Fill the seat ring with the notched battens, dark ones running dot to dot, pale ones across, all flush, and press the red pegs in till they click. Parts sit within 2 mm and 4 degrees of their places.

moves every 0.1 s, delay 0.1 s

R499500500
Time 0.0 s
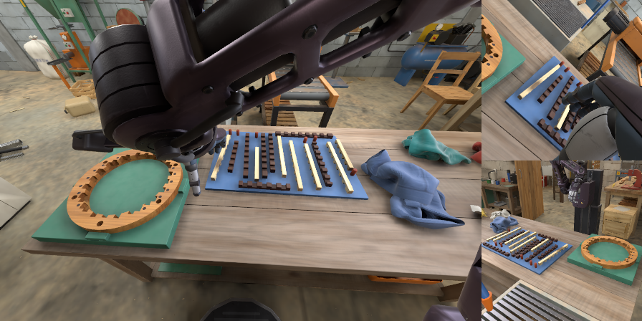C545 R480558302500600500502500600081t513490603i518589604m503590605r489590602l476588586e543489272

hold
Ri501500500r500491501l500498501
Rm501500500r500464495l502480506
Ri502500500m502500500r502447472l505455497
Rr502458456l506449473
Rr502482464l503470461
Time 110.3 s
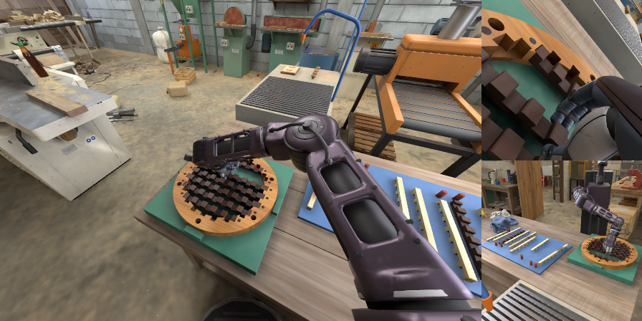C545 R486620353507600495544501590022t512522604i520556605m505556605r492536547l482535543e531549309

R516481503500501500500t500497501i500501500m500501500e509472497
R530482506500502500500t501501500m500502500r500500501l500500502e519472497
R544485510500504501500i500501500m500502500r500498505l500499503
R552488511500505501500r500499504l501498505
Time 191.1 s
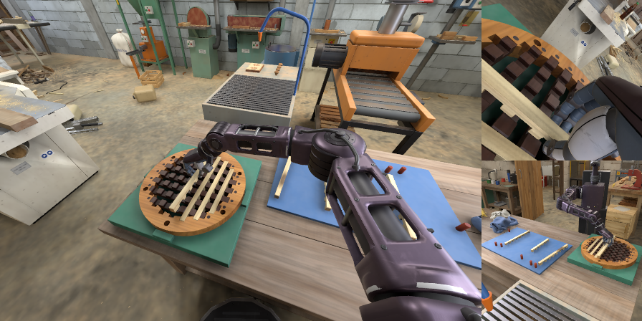C545 R458611343497600502405497530012t513526605i520551605m506551606r491536547l482535543e542559309

R495502497
hold
hold
hold
hold
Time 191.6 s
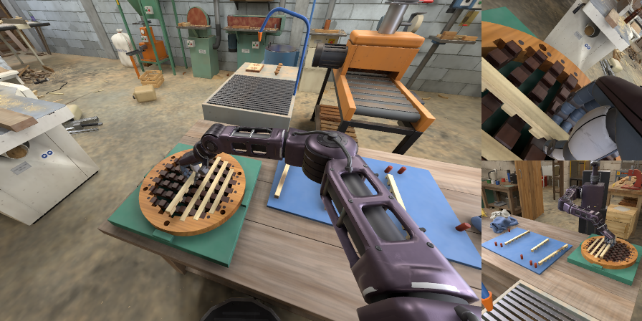C545 R457612343497600502405497530012t512527605i520552605m506551606r491536547l482535543e541559309

hold
R500499499
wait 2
R500502498502500500500
R499503498503500499500
R499503498
R499500498501499499500
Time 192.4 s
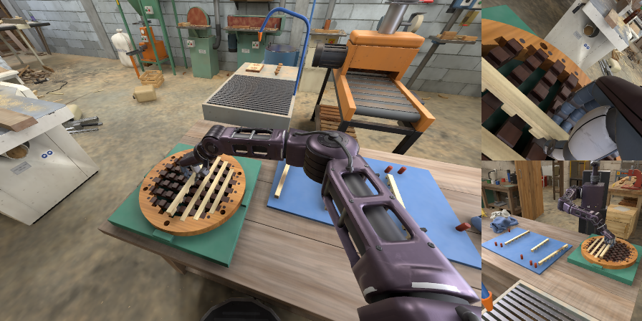C545 R457613342498600504405497530012t512527605i520552605m506551606r491536547l482535543e541559309

hold
hold
hold
R499500500
R499501500500501499500
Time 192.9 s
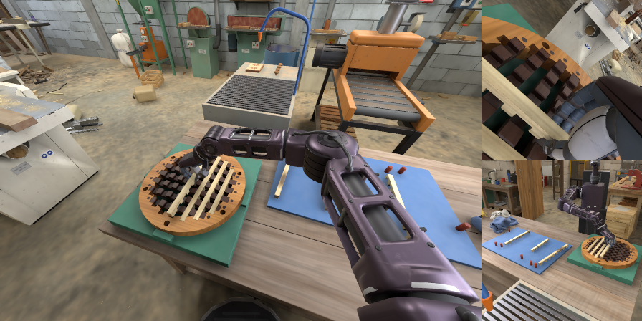C545 R457613342498600504404497529012t512527605i520552605m506551606r491536547l482535543e541559309

hold
R499501499
R499502499
R499503499
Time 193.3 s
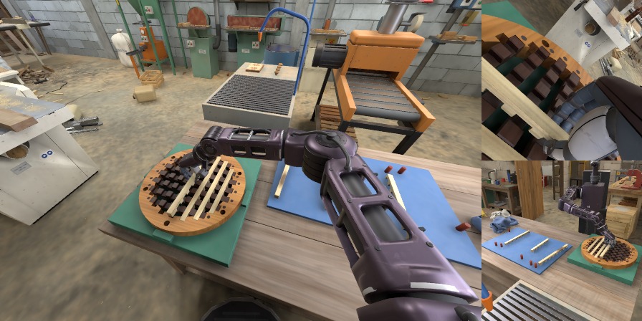C545 R457614342499600504405498530012t512527605i520552605m506551606r491536547l482535543e540559309

R499503499
R499503499
hold
hold
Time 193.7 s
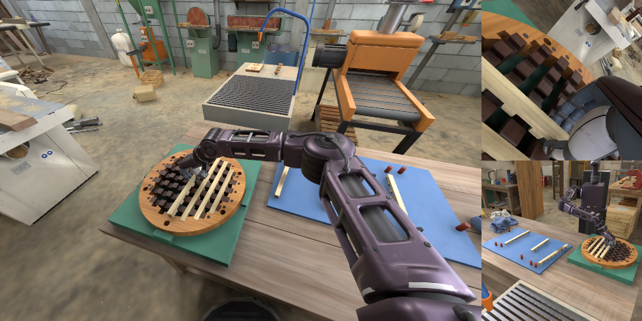C545 R457615342499600504405498530012t512527605i520552605m506551606r491536547l482535543e540560309

hold
R500501499
R500502499501500500500t500508498i500497499m499495498
Rt500503500i500499500m500498500
R499501499t500499500i500501500m500501500
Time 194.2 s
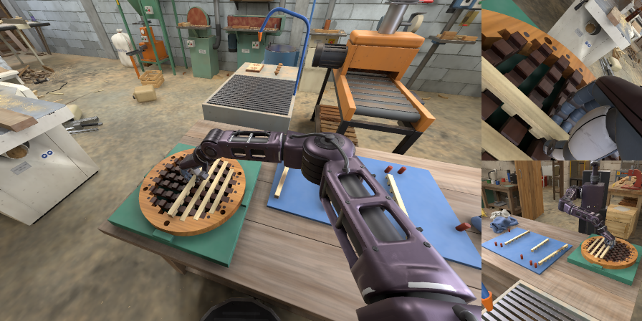C545 R457615343499600505405498530012t512527605i520552605m505551606r491536547l482535543e540560309

Rt500497500i500503500m500503500
Rt500495500i500504500m500504499
Rt500496500
R500501499t500496500i499500500
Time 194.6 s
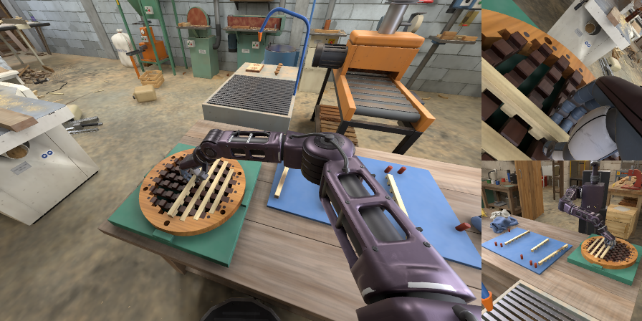C545 R457616343499600505405498530018t512525604i520556605m505555606r491536547l482535543e540560309

Rt500496500i500499500
Rt500496500
Rt500495501
hold
Rt501496501
Rt501496501
Rt501496501
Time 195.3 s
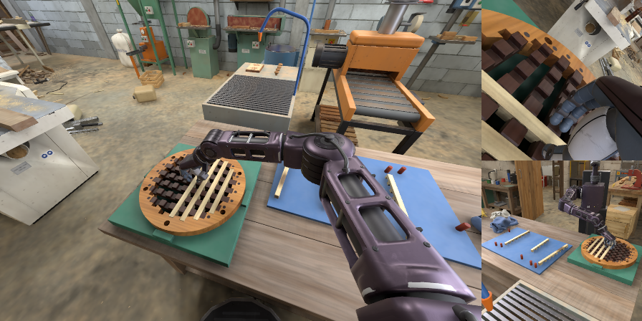C545 R457616343499600505405498530021t512522604i520555605m506556606r491536547l482535543e540560309

R502498499t501495501
R507492499
R517489500e516491500
R528489500t500501500i500501500m500502500r500500502l500498502e528490498
R540492499t500503499m500501500r500498505l500499504e539492495
